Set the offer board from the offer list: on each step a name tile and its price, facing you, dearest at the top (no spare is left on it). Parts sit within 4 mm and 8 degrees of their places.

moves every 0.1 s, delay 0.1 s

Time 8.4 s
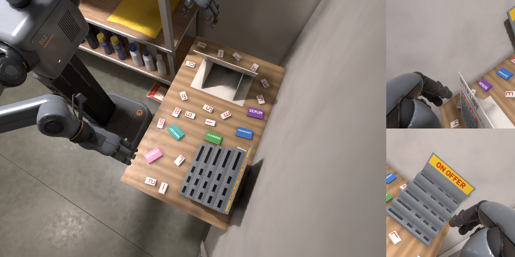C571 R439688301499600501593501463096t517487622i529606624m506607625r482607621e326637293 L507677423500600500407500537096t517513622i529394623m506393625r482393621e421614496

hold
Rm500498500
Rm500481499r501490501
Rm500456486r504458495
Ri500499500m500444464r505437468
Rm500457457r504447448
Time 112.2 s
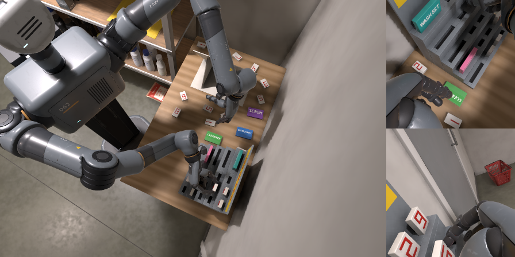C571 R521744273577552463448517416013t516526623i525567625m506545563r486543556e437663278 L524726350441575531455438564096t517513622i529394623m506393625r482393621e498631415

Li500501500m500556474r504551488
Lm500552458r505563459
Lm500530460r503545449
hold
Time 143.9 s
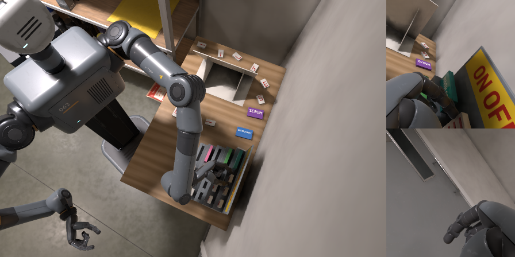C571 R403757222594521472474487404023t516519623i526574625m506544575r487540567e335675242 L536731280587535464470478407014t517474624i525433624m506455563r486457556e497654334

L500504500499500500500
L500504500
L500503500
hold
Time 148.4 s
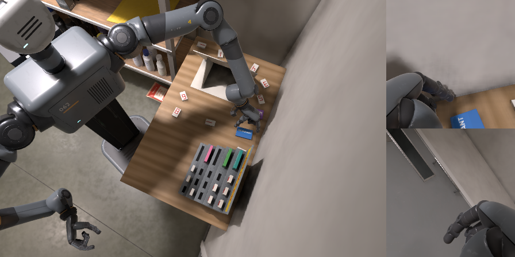C571 R403757222594522472474487404023t516519623i526574625m506544575r487540567e335675242 L569773346492594466401498517063t517508623i528400625m506457575r487460567e513659409

hold
L498509499500499499500
L497517498
L498519498501499499500
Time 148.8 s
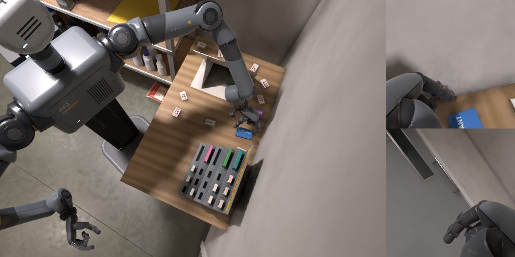C571 R403757222594521472474487404023t516519623i526574625m506544575r487540567e335675242 L568775346493594466401499516063t517508623i528400625m506457575r487460567e513661409

L500515497
L500510498500500499500
L500505499t500497500i500503500
L500503500t500491500i499508500
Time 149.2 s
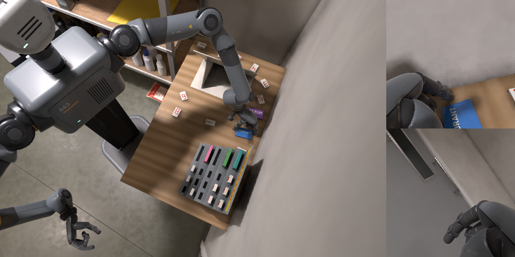C571 R403757222594522472474487404023t516519623i526574625m506544575r487540567e335675242 L568781345494594467401500516063t517508624i528400625m506457575r487460567e513667409

Lt500493501i499505501
Lt500494501i500505501m500500499r500500499
Lt500486502i499511501m500500497r500500497
L501498500t501479501i499518500
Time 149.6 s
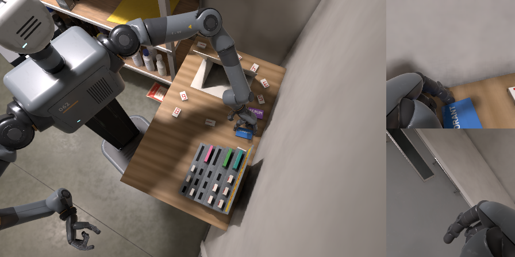C571 R403757222594521472474487404023t516519623i526574625m506544575r487540567e335675242 L568781345494594467401499516055t517503624i528407626m506456574r487460566e513668409

L500494500t500479501i499516500m500500497r500500497
L500488500m500500497r500500497
L500484500t502484501i499517500m500500497r500500497
L500488501m500500497r500500497
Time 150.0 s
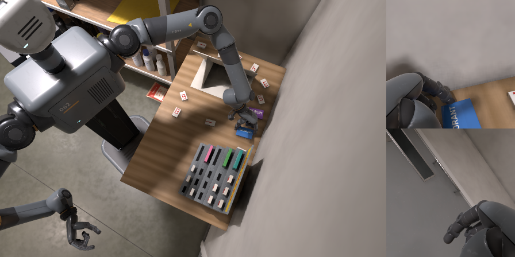C571 R403757222594522472474487404023t516519623i526574625m506544575r487540567e335675242 L568778345495594467401500515050t515499624i528409626m506456570r487460562e513666410

L499495500t504484501m500500497r500500497
hold
Lm500500497r500499498
L500499500499500501500
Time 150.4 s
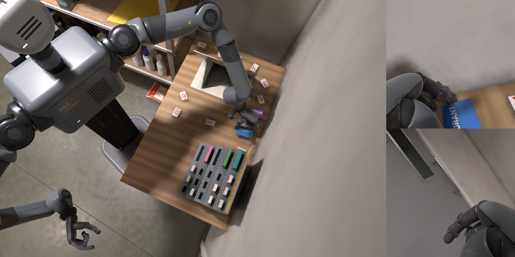C571 R403757222594521472474487404023t516519623i526574625m506544575r487540567e335675242 L568776345495594467401500516050t516499624i528409626m506456567r487460559e513664410

L496494498496497503500
L492488497492495506500m500499498r500499499
L487483495487493509500
L485480495484491510500
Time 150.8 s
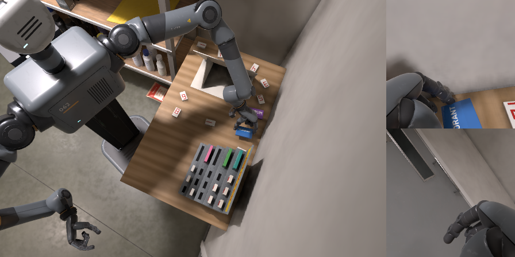C571 R403757222594521472474487404023t516519623i526574625m506544575r487540567e335675242 L566772344491591459401495511051t517499624i528409626m506456564r487459557e512662412

L481477494482489512500r500499499
L478474493480487514500
L476471493478487515500
L475471494478488515500
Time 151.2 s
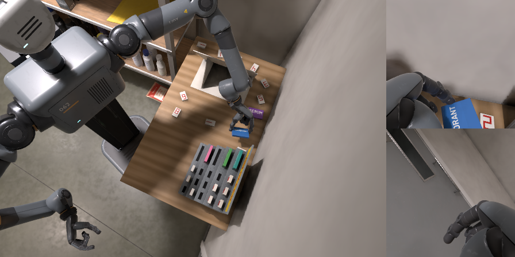C571 R403757222594521472474487404023t516519623i526574625m506544575r487540567e335675242 L557761340485573433403477497051t517499624i528409626m506455564r486458556e508658420

L475472493479488516500
L475473493479488517500e486494518
L476474492478488518500e487494516
L476476493479488519500e490493510
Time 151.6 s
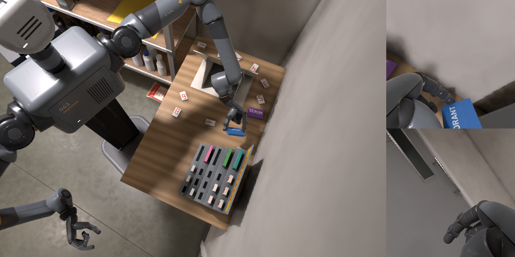C571 R403757222594521472474487404023t516519623i526574625m506544575r487540567e335675242 L547748336485545412412453491051t517499624i528409626m506455564r486457556e502654428

L479476492479489519500
L478478492480489520500
L479482492480489521500
L481485492480490523500
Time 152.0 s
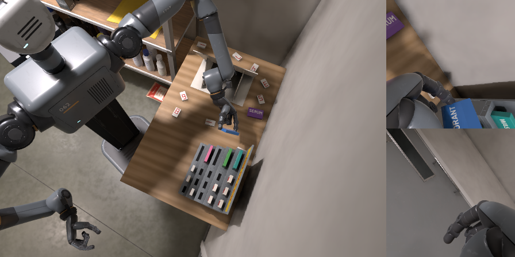C571 R403757222594521472474487404023t516519623i526574625m506544575r487540567e335675242 L538737333493513401432427495051t517499624i528409626m506455564r486457556e498651432

L482486491481490523500
L482488491482490524500
L482491491482490525500
L483494491482491525500
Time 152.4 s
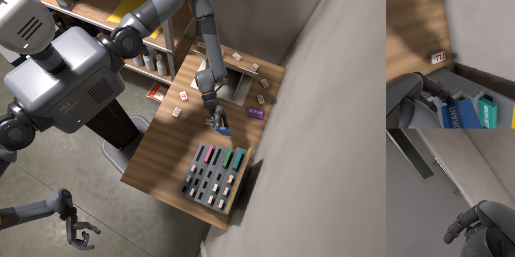C571 R403757222594521472474487404023t516519623i526574625m506544575r487540567e335675242 L531730329509485402461409510051t517499624i528409626m506455564r486457556e497650433

L484497491483491525500
L485498491484491525500
L485500491484492526500
L485503491484492526500
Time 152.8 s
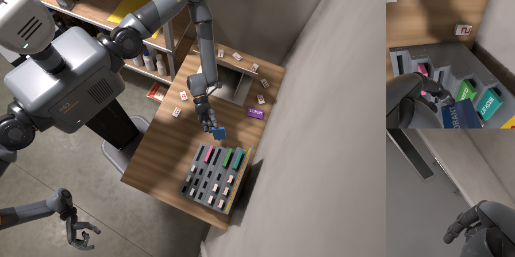C571 R403757222594521472474487404023t516519623i526574625m506544575r487540567e335675242 L525728326532469410494405531051t517499624i528409626m506455564r486457556e499654432

L485505490485492527500
L487506490485491527500
L489507489485491527500
L489509489486492527500e508518490
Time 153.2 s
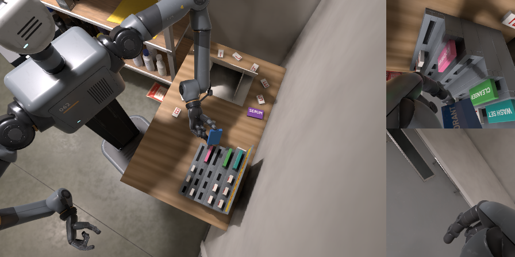C571 R403757222594521472474487404023t516519623i526574625m506544575r487540567e335675242 L520730322556467424525419553051t517499624i528409626m506455564r486457556e502660430

L491509489486492527500e508516488
L493509489486492527500e507517489
L496510489487492527500
L499510489487491528500
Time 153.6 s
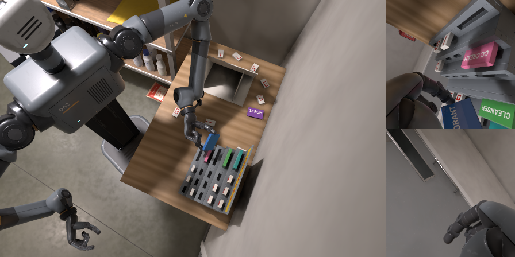C571 R403757222594521472474487404023t516519623i526574625m506544575r487540567e335675242 L517735317575480438545447572051t517500624i528409626m506455564r486457556e505667426

L502511489488491528500
L505510488489491527500
L508509488490491526500
L509509489491492524500
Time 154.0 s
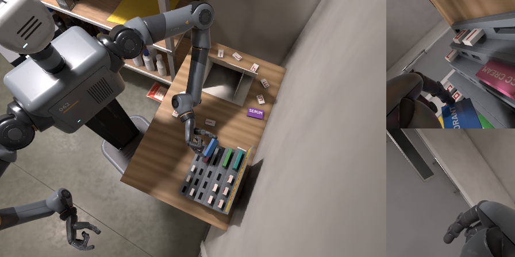C571 R403757222594521472474487404023t516519623i526574625m506544575r487540567e335675242 L519740313587504450549482585051t517500624i528409626m506455564r486457556e507674422

L511508490492493520500
L511508491493494518500
L512507492495495515500
L510506493497496512500
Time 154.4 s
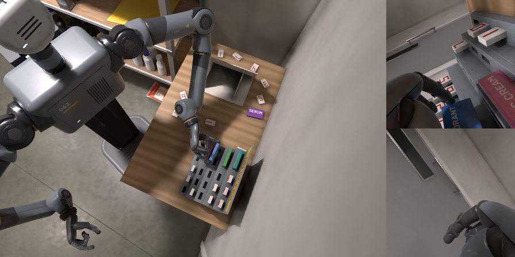C571 R403757222594521472474487404023t516519623i526574625m506544575r487540567e335675242 L524745309587524458542506590051t517500624i528409626m506455564r486457556e507678420

L509506495498497509500
L507505496498498506500
L504503498499499503500
hold
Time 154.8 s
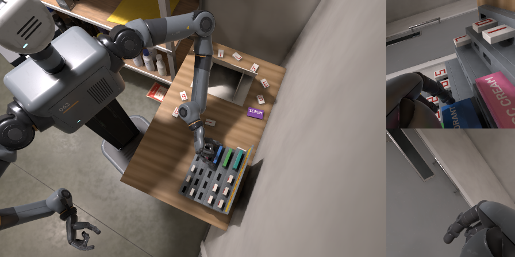C571 R403757222594521472474487404023t516519623i526574625m506544575r487540567e335675242 L528748307585534460537514592051t517500624i528409626m506455564r486457556e508680418

hold
L500501502501500500500
L500503502502500500500
L500504502
L500503501
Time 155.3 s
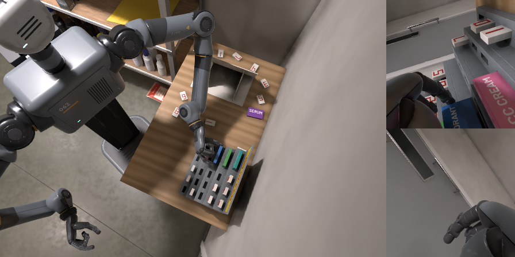C571 R403757222594521472474487404023t516519623i526574625m506544575r487540567e335675242 L528749307585535461537512592051t517500624i528409626m506455564r486457556e508680418

L500503500
L500503500e502499497
L500504500
L500504500
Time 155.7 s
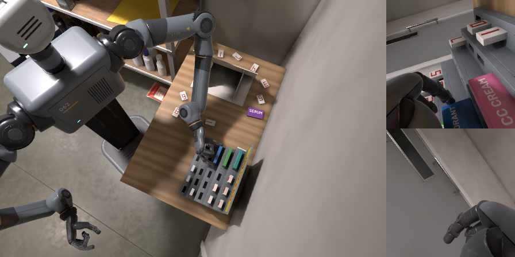C571 R403757222594521472474487404023t516519623i526574625m506544575r487540567e335675242 L528750307585534461537512592051t517500624i528409626m506455564r486457556e508680417

hold
hold
hold
L500503500
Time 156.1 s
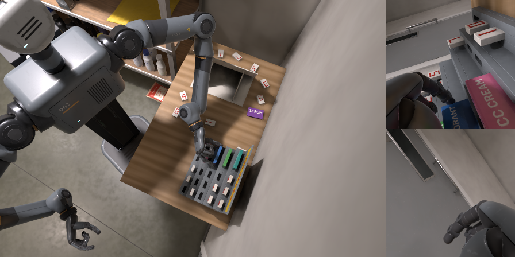C571 R403757222594521472474487404023t516519623i526574625m506544575r487540567e335675242 L528751307585534461537512592051t517500624i528409626m506455564r486457556e508681417

L500505500
L500505500
L500504500t502488500i499513500
L500502501t501496500i500504500
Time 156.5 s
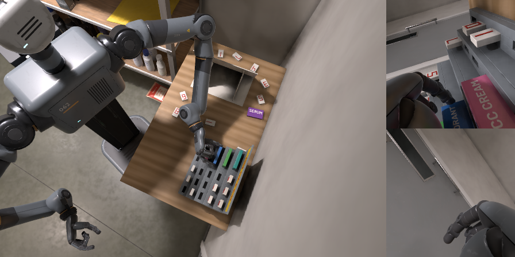C571 R403757222594521472474487404023t516519623i526574625m506544575r487540567e335675242 L528753307585534461537512592051t517500624i528409626m506455564r486457556e508682416

Lt500501500i500499500
L500499501i500499500
L499497501t500502501i500499501
L495492503
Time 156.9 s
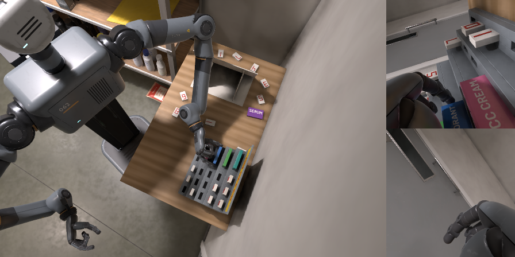C571 R403757222594521472474487404023t516519623i526574625m506544575r487540567e335675242 L528753307585535461537512592054t517501624i528407626m506455564r486457556e508682416

L489487504501500500500
L484482501504500500500t500499500
L481478496508500501500t500502499i500497499m500501511r500502510
L481481489514502502500t500497499i500502499
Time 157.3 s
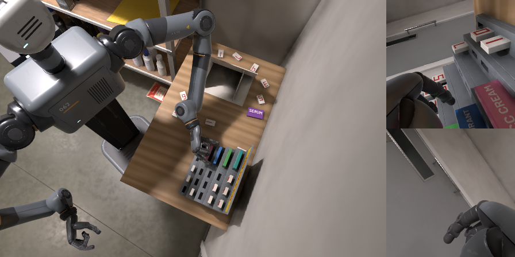C571 R403757222594521472474487404023t516519623i526574625m506544575r487540567e335675242 L523747308585536462537508592054t517502625i528407627m506455564r486458557e508679419

L481488487521504503500t500492499i499506499
L482497492525508504500t500491499i499508499r500500503
L484504501528511504500t500491499i499508499
L487508510528513503500t500490500i499510500
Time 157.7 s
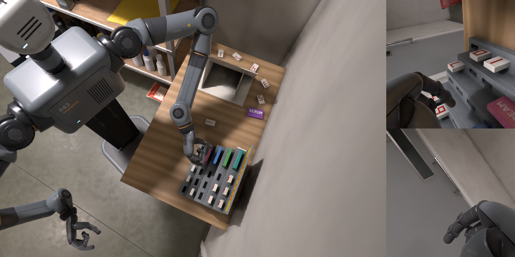C571 R403757222594521472474487404023t516519623i526574625m506544575r487540567e335675242 L515744305580551470545481587043t517494624i527413625m506456574r487460566e510673415

L488511517528513503500t500494500i499507500
L488512522527514503500t500495500e505470488
L487513524526516504500t500501500
L487513525525517506500t500499500i500504500
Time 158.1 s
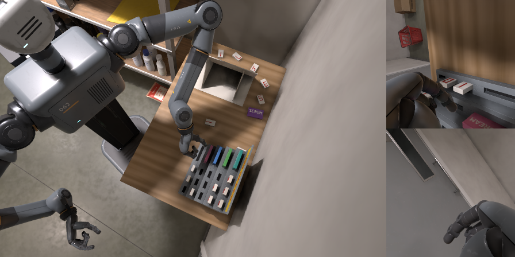C571 R403757222594521472474487404023t516519623i526574625m506544575r487540567e335675242 L509749312573565477562452562032t517487624i526421625m506456574r487460566e513662410

L485513527524517507500t500498500
L483513528522518508500t500496500
L481513528521518510500t500499500i500502500
L479512527519519513500t500492499i499508498m500500499r500500499
